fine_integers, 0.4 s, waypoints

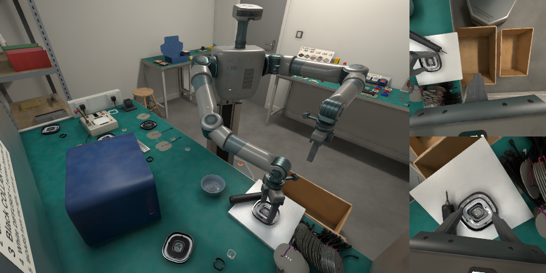R 752 -77 38, 1 0 -100, 98 -19 1, 87. L 650 165 215, 0 0 -100, -58 82 -1, 0. Base. Camera 1222 -496 825, -80 20 -57, 23 97 2
75213,-7724,3832,24158,20010,70,8683,65015,16518,21470,-9527,29923,-82,0,0,0,0

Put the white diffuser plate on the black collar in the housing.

75190,-7729,4044,24164,20022,47,10183,65031,16525,21451,-9528,29926,-80,0,2,0,1
